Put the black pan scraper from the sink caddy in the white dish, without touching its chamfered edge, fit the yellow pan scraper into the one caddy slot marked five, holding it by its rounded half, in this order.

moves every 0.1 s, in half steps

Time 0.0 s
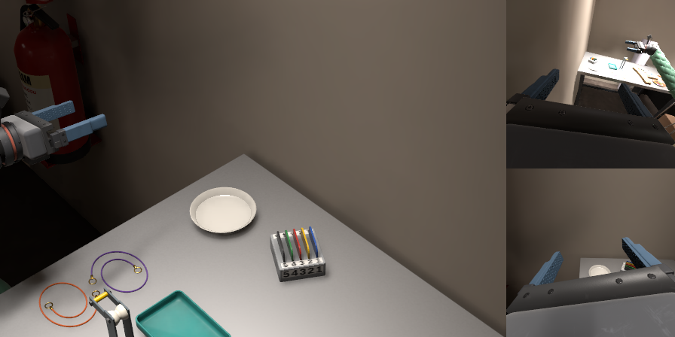C540 R430706531578507562561470426110e280760530 L372708694570507429428501430110e212721759

R500500497500500500460 L500498497
R511504506490500497460
R525512520473500492460
R544522538453502485460
R557532548438502481460
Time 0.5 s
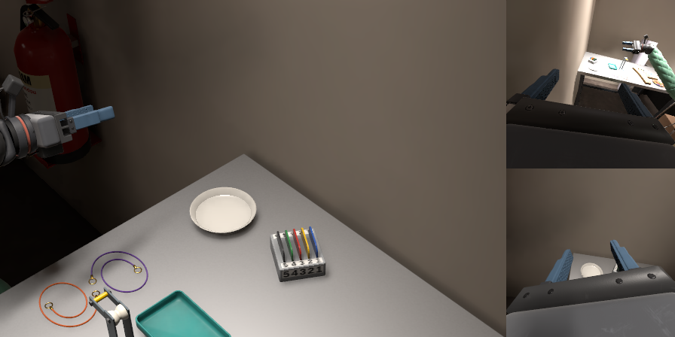C540 R437710537580515558557450435068e284760528 L372708694570507429428501430110e212721759

R564534551429500479460
R563534546427498480460e558508472
R561534539425494481474e561504465
R556532532426492484500
R554530525426490487500
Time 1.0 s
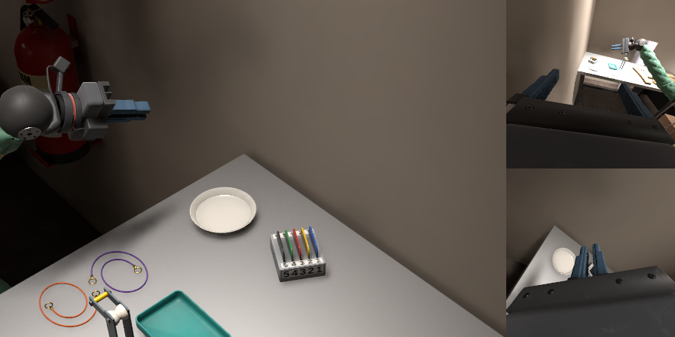C540 R453718549582536545547413485010e298761520 L372708694570507429428501430110e212721759

R551530520428486488500
R549528516429482492500
R547528512428480494500
R548526507430478495500
R546528503428476497500
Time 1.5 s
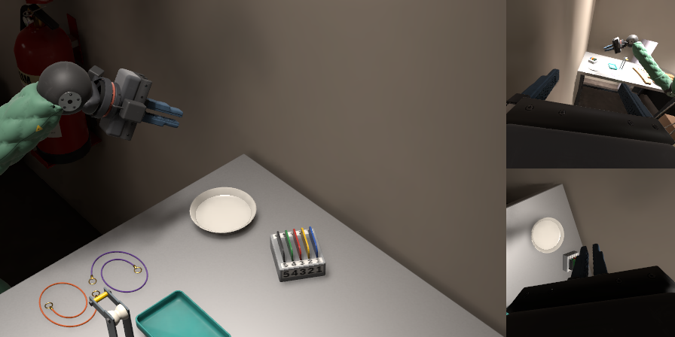C540 R466726552579555529537421548010e316755500 L372708694570507429428501430110e212721759

R543524501429474499500e598440399
R541524497429470502500
R539522493434468506500
R539524490433466510500
R534522489434466512500
